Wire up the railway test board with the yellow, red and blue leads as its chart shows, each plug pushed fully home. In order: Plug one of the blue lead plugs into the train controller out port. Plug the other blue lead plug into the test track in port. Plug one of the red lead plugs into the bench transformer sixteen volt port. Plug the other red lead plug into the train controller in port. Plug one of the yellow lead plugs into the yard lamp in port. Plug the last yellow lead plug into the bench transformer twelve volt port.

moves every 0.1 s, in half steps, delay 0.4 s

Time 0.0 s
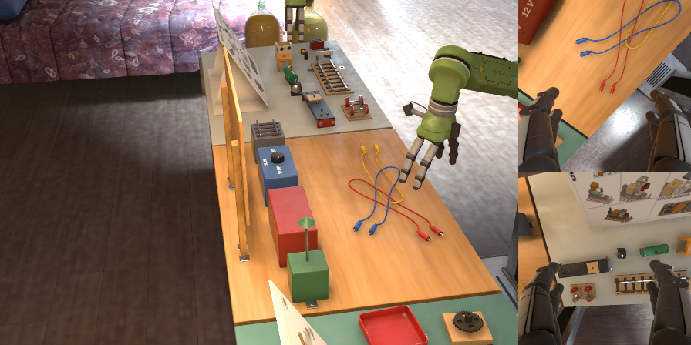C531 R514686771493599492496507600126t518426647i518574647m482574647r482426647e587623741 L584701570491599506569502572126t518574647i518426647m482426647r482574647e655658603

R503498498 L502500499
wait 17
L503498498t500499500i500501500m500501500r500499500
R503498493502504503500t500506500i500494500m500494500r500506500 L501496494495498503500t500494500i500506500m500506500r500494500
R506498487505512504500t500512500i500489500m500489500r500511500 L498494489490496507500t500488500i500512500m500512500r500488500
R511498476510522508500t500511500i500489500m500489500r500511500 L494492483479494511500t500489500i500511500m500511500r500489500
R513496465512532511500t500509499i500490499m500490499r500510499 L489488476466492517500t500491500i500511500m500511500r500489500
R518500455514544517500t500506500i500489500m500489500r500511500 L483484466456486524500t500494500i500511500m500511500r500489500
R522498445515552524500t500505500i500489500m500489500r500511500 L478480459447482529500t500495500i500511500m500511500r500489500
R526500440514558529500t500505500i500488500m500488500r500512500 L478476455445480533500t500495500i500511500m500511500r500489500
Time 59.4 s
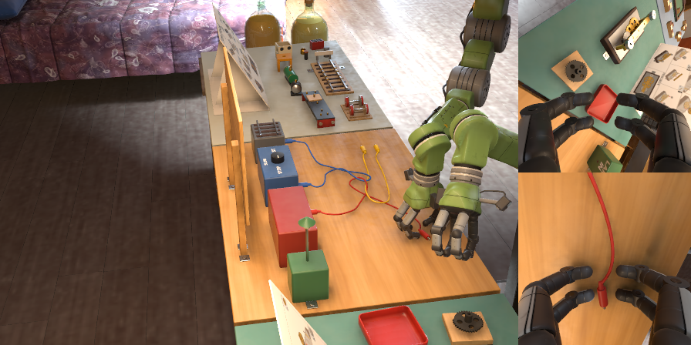C531 R584748573500600500595500532029t518478630i518522630m482522630r482478630e622682639 L580709497477579443450440437028t518522630i518478630m482478630r482522631e652691573

R502502503500500500500
Ri500496501m500496501r500504501
Rt500502501i500496501m500496501r500504501
Ri500496500m500495500r500505500
Rt500503500i500495500m500495500r500505500
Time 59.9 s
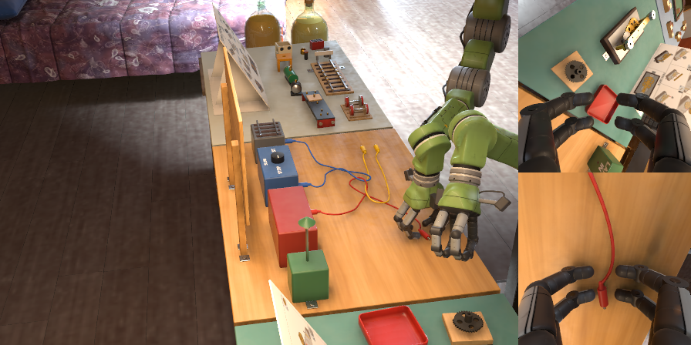C531 R584748573500600500595500532024t518480630i518521630m482520630r482480630e622682639 L580709497478579443450440437028t518522630i518478630m482478630r482522631e652691573

Rt500504500i500495500m500495500r500505500
Ri500495500m500500501r500499500
Rt500504500i500495500m500501500
Rt500504500i500495500
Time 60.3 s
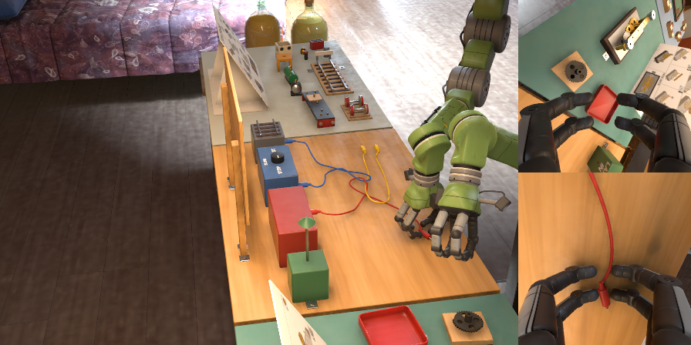C531 R584748573500600500595500532016t518484631i518516631m482515631r482485631e622682639 L580709497478579443450440437028t518522630i518478630m482478630r482522631e652691573

Rt500504500i500495500
Rt500504500i500495500
Rt500504500i500495500
Ri500495500
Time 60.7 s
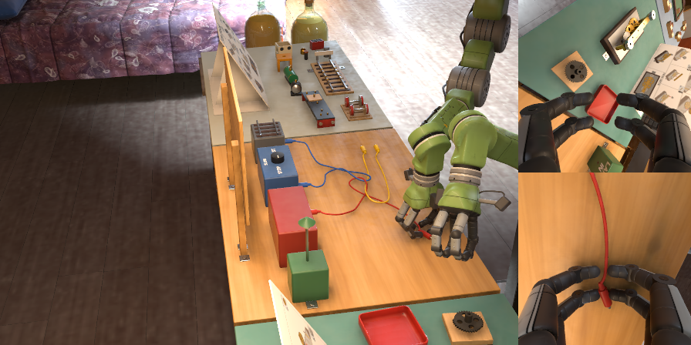C531 R584748573500600500595500532007t518488631i518511631m482513631r482485631e622682639 L580709497478579443450440437028t518522630i518478630m482478630r482522631e652691573

Rt500499500i500499500
Rt500506495i500489493m500489494r500511494
Rt500512491i500480486m500480488r500520488
Rt500517487i500475479m500475482r500525482
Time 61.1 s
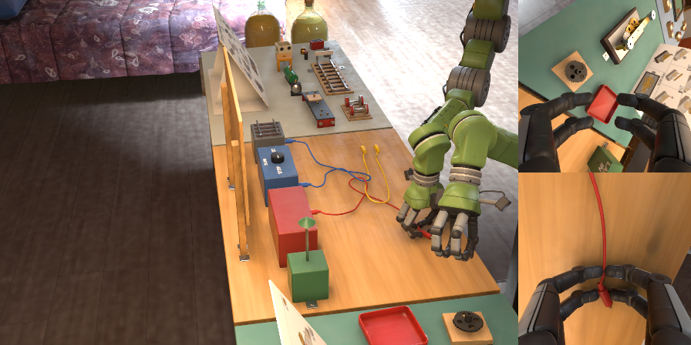C531 R584748573500600500595500532001t518491631i518508631m482514631r482485631e622682639 L580709497478579443450440437028t518522630i518478630m482478630r482522631e652691573

R501500502i500476481r500524483
Rt501515490i500478483m500477485r500524484 L502496503
hold
hold
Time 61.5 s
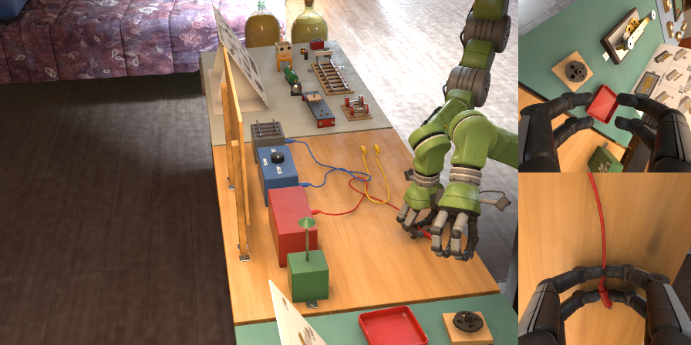C531 R584749573500600500595500532000t518493629i518506630m482511629r482487629e622682639 L580709497478579443450440437028t518522630i518478630m482478630r482522631e652691573

R501498502i500478483
R498492501m500477484
R494484499i500477482r500524484
R490468499499504506500
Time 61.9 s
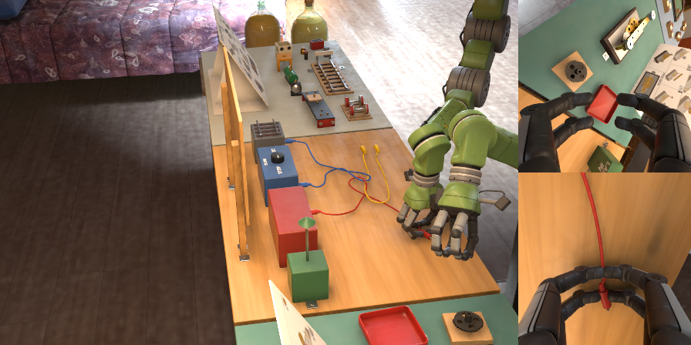C531 R584749573500600500595500532000t518495628i518504628m482510628r482488629e622682640 L580709497478579443450440437028t518522630i518478630m482478630r482522631e652691573

R483454504498508511500
R475442514495518518500
R467436526493526526500
R459442540490532533500
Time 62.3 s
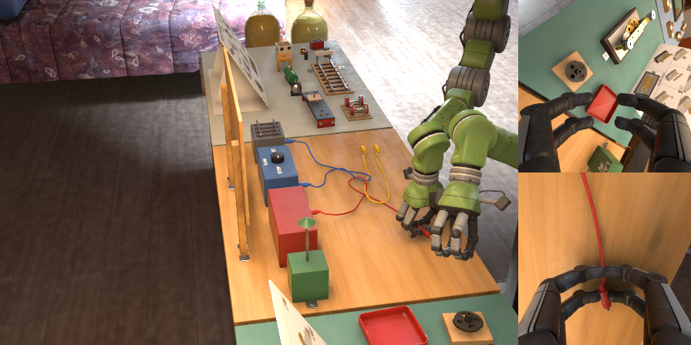C531 R583747572500600500595500532000t519494629i518504629m482510629r482488629e622682639 L580709497478579443450440437028t518522630i518478630m482478630r482522631e652691573

R455450553485538536500
R455462563481540536500
R455470567478542536500
R454482573477542534500
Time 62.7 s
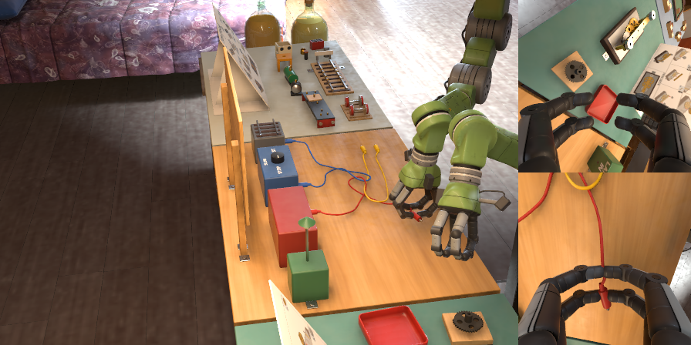C531 R576735576484599496597516518000t519494629i518504629m482510629r482488629e624682643 L580709497478579443450440437028t518522630i518478630m482478630r482522631e652691573

R453488575475542531500
R457492573470542524500
R457496573469544518500
R457502573467546512500
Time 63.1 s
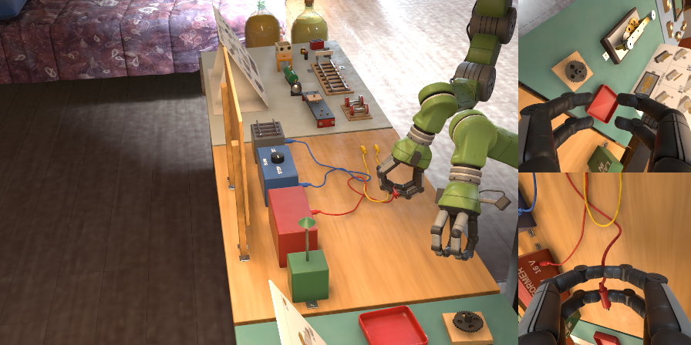C531 R566727588459591491591540486000t519494629i518504629m482510629r482488629e631686656 L580709497478579443450440437028t518522630i518478630m482478630r482522631e652691573

R457504573466546503500
R458506572468546492500
R458506572471546485500
R458510572475546476500
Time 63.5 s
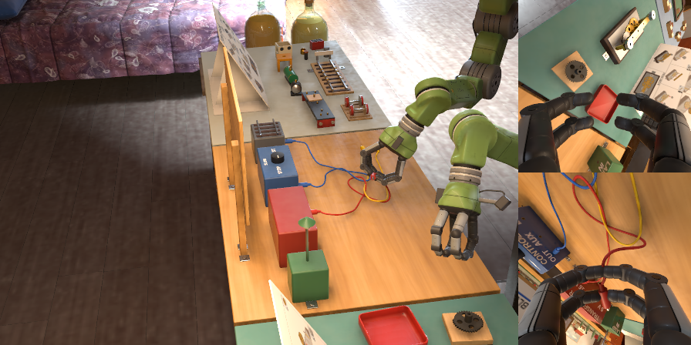C531 R556725603443581488574545451000t519494629i518504629m482510629r482488629e638690668 L580709497478579443450440437028t518522630i518478630m482478630r482522631e652691573

R457512570480544470500
R456512569484542465500
R456516569488540463500
R454518565491540460500
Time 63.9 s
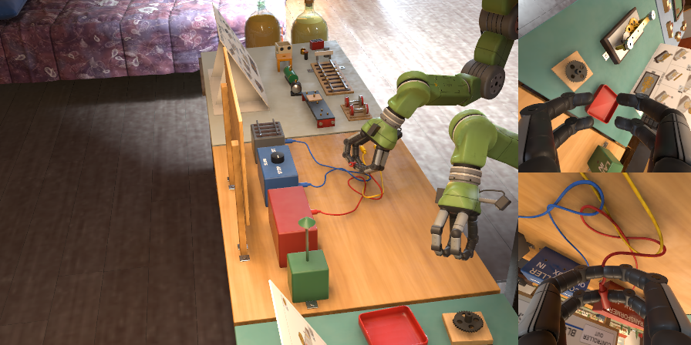C531 R547727618444582489555526421000t519494629i518504629m482510629r482488629e641692672 L580709497478579443450440437028t518522630i518478630m482478630r482522631e652691573

R452522562496540460500
R449526557500540460500
R449530547503536460500
R451528531503530467500
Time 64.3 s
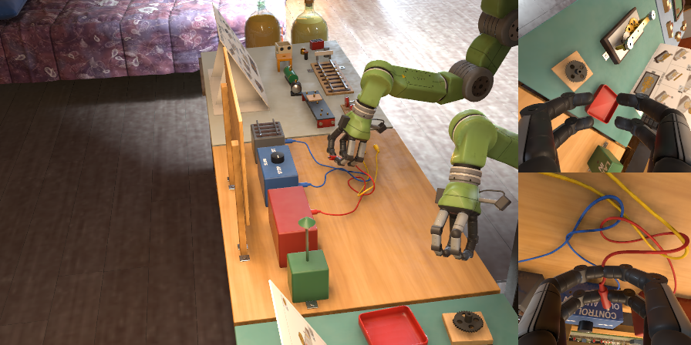C531 R538731632464593492533505406000t519494629i518504629m482510629r482488629e631690667 L580709497478579443450440437028t518522630i518478630m482478630r482522631e652691573

R459524517504522476500
R473514506503514486500
R485506503
R493502500
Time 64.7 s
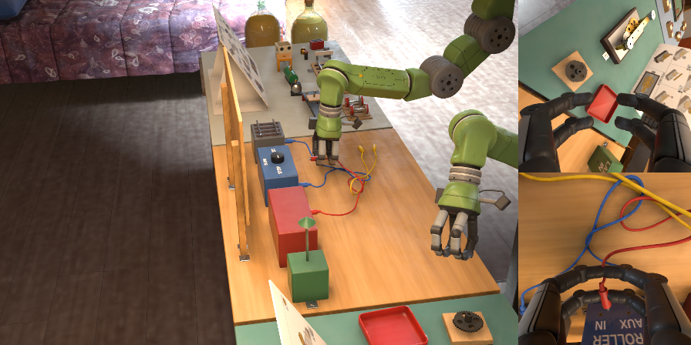C531 R529736642488599497509498400000t519494629i518504629m482510629r482488629e610685663 L580709497478579443450440437028t518522630i518478630m482478630r482522631e652691573

hold
R500500500
hold
R500500500
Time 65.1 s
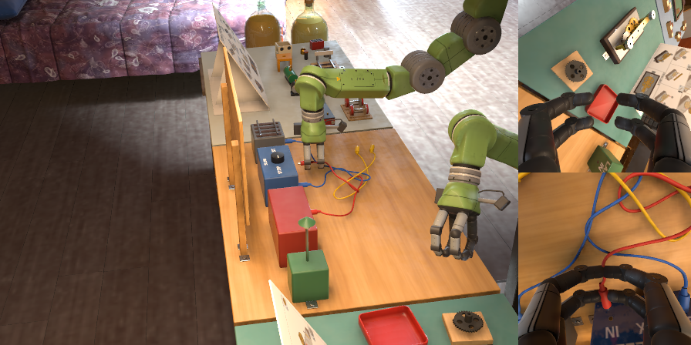C531 R522740644501600500498500400000t519494629i518504629m482510629r482488629e598680662 L580709497478579443450440437028t518522630i518478630m482478630r482522631e652691573

hold
hold
hold
hold
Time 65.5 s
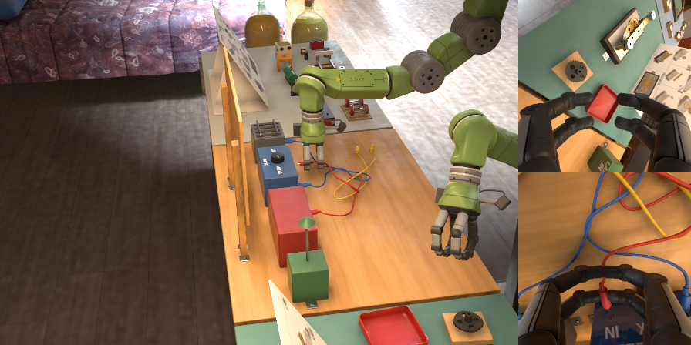C531 R522741644500600500498500400000t519494629i518504629m482510629r482488629e597680661 L580709497478579443450440437028t518522630i518478630m482478630r482522631e652691573

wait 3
R494498499500502500500
R489498498500504500500
R486498497
R484498498
R487498499
